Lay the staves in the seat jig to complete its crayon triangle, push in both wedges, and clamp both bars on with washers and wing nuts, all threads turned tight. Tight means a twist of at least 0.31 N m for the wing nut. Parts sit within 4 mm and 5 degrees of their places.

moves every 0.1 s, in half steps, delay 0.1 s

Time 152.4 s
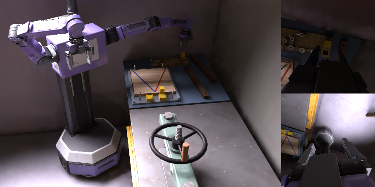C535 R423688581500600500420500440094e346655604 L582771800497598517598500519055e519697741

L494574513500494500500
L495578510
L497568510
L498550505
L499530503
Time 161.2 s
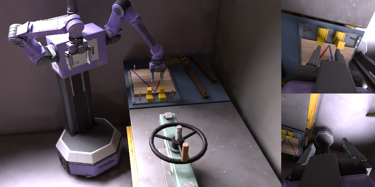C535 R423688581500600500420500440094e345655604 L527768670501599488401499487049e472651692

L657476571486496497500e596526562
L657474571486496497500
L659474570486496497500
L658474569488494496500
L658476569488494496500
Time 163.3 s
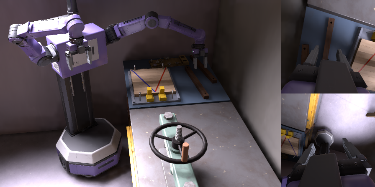C535 R423688581500600500420500440094e345655604 L599763702507594467402500480060e516683721

L490576531
L490600540
L489616545
L491618544
L493610537e514564510
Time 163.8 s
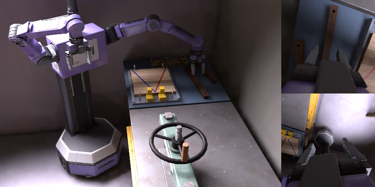C535 R423688581500600500420500440094e345655604 L597782710507594466402499479060e519692725

L495588526499498498500
L495568515
L498544505
L499526503
L501514502
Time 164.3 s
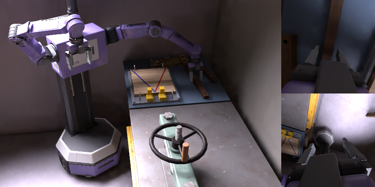C535 R423688581500600500420500440094e345655604 L596796713507594466402500479060e521700726

L500506500
hold
L500500500500500500460
L500498500500500500460
L500498500500500500460
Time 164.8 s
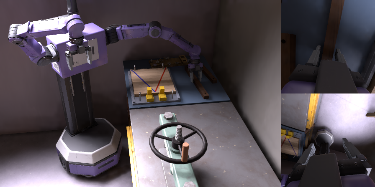C535 R423688581500600500420500440094e345655604 L596797713508594466402500478033e521701726

L500498500500500500490
L500498500500500500490
L498498501500500500490
hold
hold
hold
L500498500
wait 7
L499492498
L499486498
L496472500
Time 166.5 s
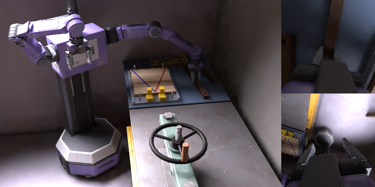C535 R423688581500600500420500440094e345655604 L596797713507594466402500478033e521700726

L489458498
L468440495500502500500
L443426490500504500500
L406422484500506500500
L376422483500508500500e437356492
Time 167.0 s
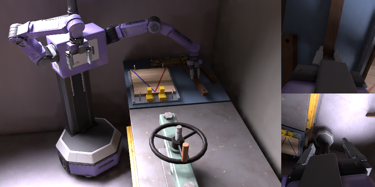C535 R423688581500600500420500440094e345655604 L591787712507594466402500479033e517685726

L352426481501508502500
L340430479501510502500
L340438477501510502500
L344448477501510502500
L364466481501508502500
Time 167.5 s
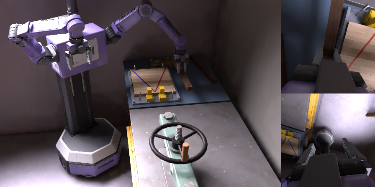C535 R423688581500600500420500440094e346655604 L562773707506594466401501485033e500658725

L390484486501506502500e440450499
L427502489
L459512494
L482512496
L493508498500502500500
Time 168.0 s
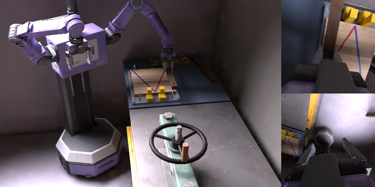C535 R423688581500600500420500440094e346655604 L545771705504594466401500488033e493652726

L496504500
hold
hold
hold
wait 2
L501502502
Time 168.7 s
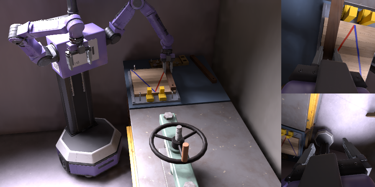C535 R423688581500600500420500440094e346655604 L544773705504594466401500489033e493653726

L501506502
L501512502498498501500
L499516503
L499516503
L498516501
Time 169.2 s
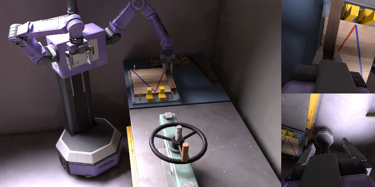C535 R423688581500600500420500440094e345655604 L544775705504594465401500488033e495654727

L500512500
L500510500
hold
hold
hold
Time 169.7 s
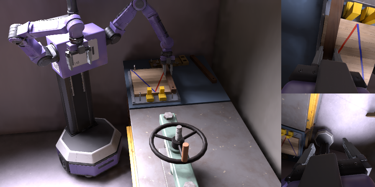C535 R423688581500600500420500440094e345655604 L544777705504594465401500488033e496655728

hold
L500504500
L500514500
L500526500499500498500
L500536500
L500540500
L498538501
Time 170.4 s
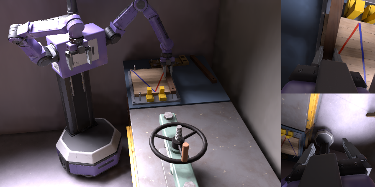C535 R423688581500600500420500440094e345655604 L544782705505594465401500488033e500659730

L498528501
L500516500
L500508500
L500502500500500500517
hold
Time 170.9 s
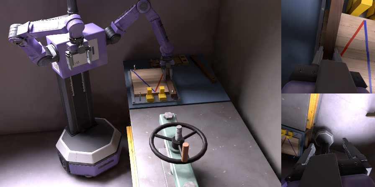C535 R423688581500600500420500440094e345655604 L544787705505594465401500488033e502661731

hold
hold
hold
L498500501
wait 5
L500502500
hold
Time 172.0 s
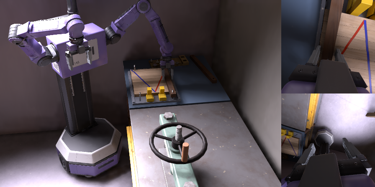C535 R423688581500600500420500440094e346655604 L544787705505594465401500488050e502661731

hold
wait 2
L500496500
L500490500
L503478501500502500500
L508466505504504500500
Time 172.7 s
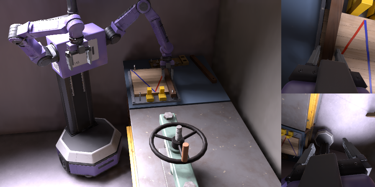C535 R423688581500600500420500440094e346655604 L544786705505594465401500488050e502661731

L525456514513514500500e480478448
L548450525523524500500
L579454541536540499500
L608462555551552498500
L635470569559564493500
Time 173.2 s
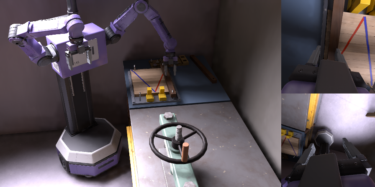C535 R423688581500600500420500440094e345655604 L552778710501597478400501503050e500660717

L650476576565570486460e536572409
L659480577566572477460e538578424
L663480575566574471460e534580436
L667478574561574464500e532576456
L671476573558574457500
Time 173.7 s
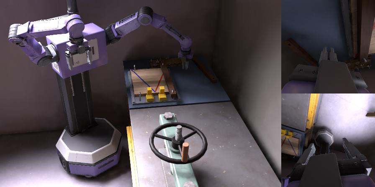C535 R423688581500600500420500440094e345655604 L583773725512597519413501549000e508674703

L674474571552574451500
L674474565548574446500
L668476561540572442500
L657484554534568442500
L630496543526558450500
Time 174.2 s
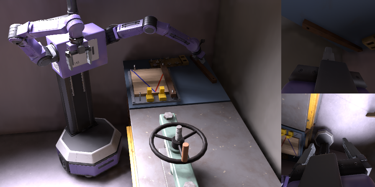C535 R423688581500600500420500440094e345655604 L617768738555576533448500586000e515687706

L600506533517546459500
L562512524511530472500
L533514515504516483500
L514512508
hold
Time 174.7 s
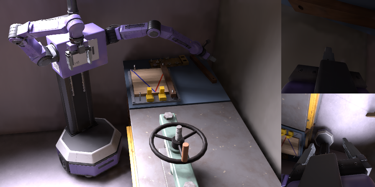C535 R423688581500600500420500440094e345655604 L633770743577559524471499596000e519695715

hold
L500502500
hold
hold
hold
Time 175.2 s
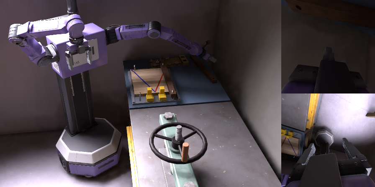C535 R423688581500600500420500440094e345655604 L633771743578558523472500596000e519697715

L496508500
L491520499
L486542497499500498500
L481562494
L481578494501500497500
L483584496
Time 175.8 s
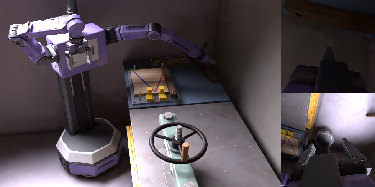C535 R423688581500600500420500440094e345655604 L631778743579558523472501596000e520702713

L493578498
L501564502
L500548506
L492532507
L475520503
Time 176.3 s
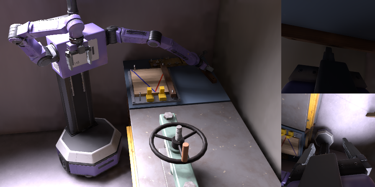C535 R423688581500600500420500440094e345655604 L630791743579557523472500596000e520713712

Re500500500 L457510499e496470482
L441512501e493456475
L432510502e492450473
L428510501e490456467
L425510500e485462461
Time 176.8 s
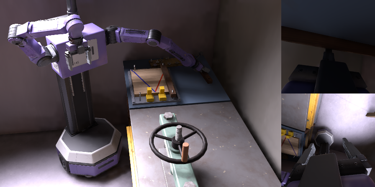C535 R423688581500600500420500440094e346655604 L622792742580556523472501596000e519707708

L425510500e483474455
L425508500
L425508500
L428506501
L432506500
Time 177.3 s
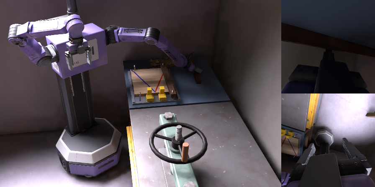C535 R423688581500600500420500440094e346655604 L608792742579556523472500596000e516701699

L438506500
L449508500
L466508500
L481508501
hold
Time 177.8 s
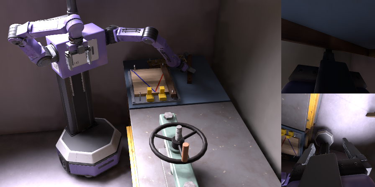C535 R423688581500600500420500440094e346655604 L596792742579556523472500596000e513698694

hold
L494508500499500503500
hold
hold
hold
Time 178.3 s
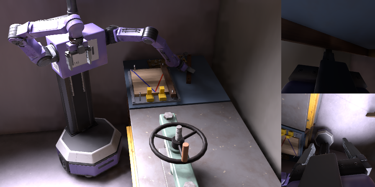C535 R423688581500600500420500440094e346655604 L596792742580556523472500596000e512697693

L496504500
L496500500
L494488502498496507500
L495474504497490510500
L494456507493476520500
L488450509488460530500
L483450511478444543500
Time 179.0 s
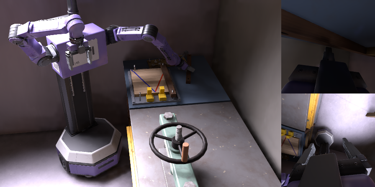C535 R423688581500600500420500440094e346655605 L595788743574562527466500594000e511689695

L477454513468430552540
L474460510459420556540
L471460507450416555540e513472570
L471462502444414551520e521488584
L473460497438414545500e524496598
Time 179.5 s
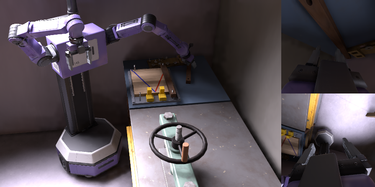C535 R423688581500600500420500440094e346655605 L590780745531589534424501565059e511679707

L479462495439420536500
L483464496443430526500
L489472498455446517500
L492480496467462510500
L497488497481478505500
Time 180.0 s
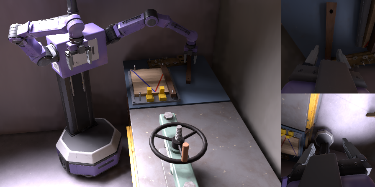C535 R423688581500600500420500440094e345655604 L587773744501600505402500521059e514679724

hold
hold
hold
hold
L500512504
L500528511502500499500
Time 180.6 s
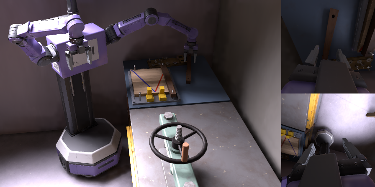C535 R423688581500600500420500440094e345655604 L587772744499600498401500514059e514679726

L501558521
L504582528502498499500
L506602532502498499500
L505606530
L503592525
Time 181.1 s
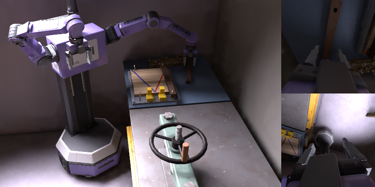C535 R423688581500600500420500440094e345655604 L587786748499600500401499513059e518689729

L502572516
L501548508
L501530502
hold
hold
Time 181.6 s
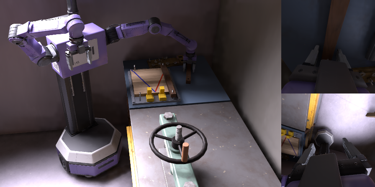C535 R423688581500600500420500440094e345655604 L587798751500600500401500513059e520697731

hold
L500500500502500499460
L500500500502500499460
L500500500500500500460
L500500500500500500490
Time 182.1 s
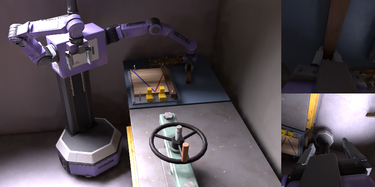C535 R423688581500600500420500440094e345655604 L587799751500600500401500513033e520697731

L500500500500500500490
L500500500500500500490
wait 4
L500494500
L500488500e496490491
L499476498
L497464497
L490454491
L485448484
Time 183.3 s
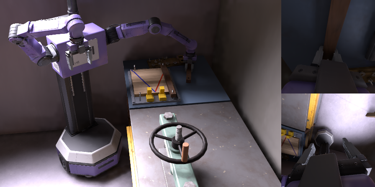C535 R423688581500600500420500440094e345655604 L587795750500600500401500513033e519694730

L478448476
L475454473
L478462476
L482472481
hold
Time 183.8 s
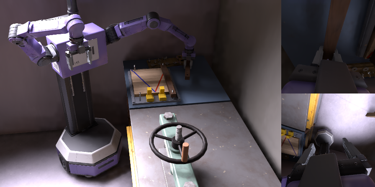C535 R423688581500600500420500440094e345655604 L583786746500600500401500513033e516684726

hold
hold
hold
R497496499 L500492500
R497484499e500486500 L500480500e498484494
R498466501e500468500 L500462500e498466494
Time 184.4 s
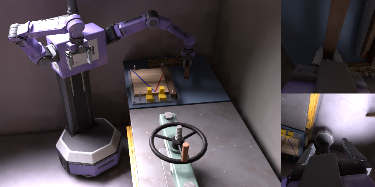C535 R423688581500600500420500440094e345655604 L583785745500600500401500513033e516683726

R500446500e503450501 L500444500502500499500e498448494
R498432501e504440505 L498432501e497436497
R498432501e504438505 L498430501e497434497
R498438501e501440504 L498434501e497438499
R500444500e500444500 L498442501e499442498
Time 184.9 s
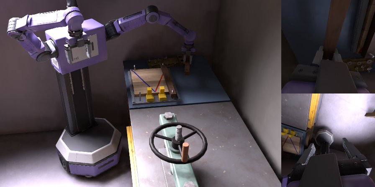C535 R423677581500600500420500440094e346644605 L583774745500600500401500513033e515671725

R499446498e500444500 L500444500e500444500
R499450498e499446498 L500448500e502446499
R497460499e496450495 L500456500e504454499
R498476501e496468495
hold
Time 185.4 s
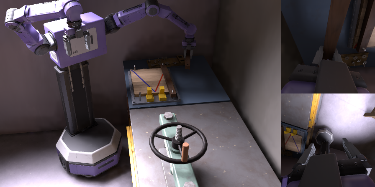C535 R423667581500600500420500440094e346633605 L583763745500600500401500513033e516661725

hold
hold
L486496490
L466498479500498500500
L433500459500494500500
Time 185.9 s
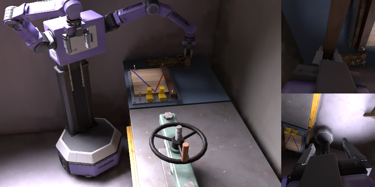C535 R423666581500600500420500440094e346633604 L582763745500600500401500513033e516660725

L403500440500492500500
L377502424502490499500e450424442
L361502415500490500500e444424436
L354504412501490502500
L350506409501488502500
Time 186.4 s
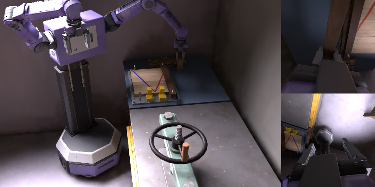C535 R423666581500600500420500440094e346633604 L561764731501600500400501507033e506645714

L348506410501488502500
L348506410501488502500
L348506410500490500500e434456454
L348506410500490500500e434464454
L348508410500490500500e436470456
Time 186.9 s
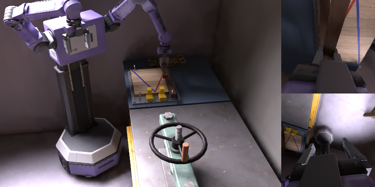C535 R423666581500600500420500440094e346633604 L532766713501600500400501499033e493635704

L348508410501488502500e439476457
L353510410499490503500e446482458
L359514414499490503500e455492459
L378522426499492503500e477504466
L401530441501492502500e498516473
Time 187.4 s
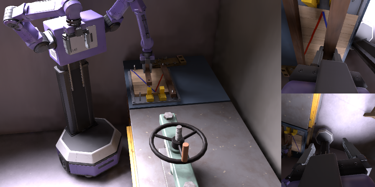C535 R423666581500600500420500440094e345633604 L503768695501600500400501491033e483631696

L434532461e518522485
L461528476e526524495
L482520487e523518500
L493512494e516512503
L499506496500500500500e510506503
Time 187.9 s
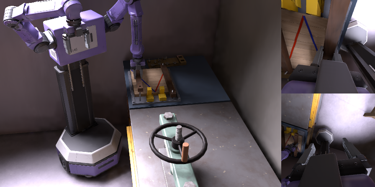C535 R423666581500600500420500440094e345633604 L492774689500600500401500488033e487635693

Le505504502
Le501502502
Le497500499
Le495500498
L498498501e494500496
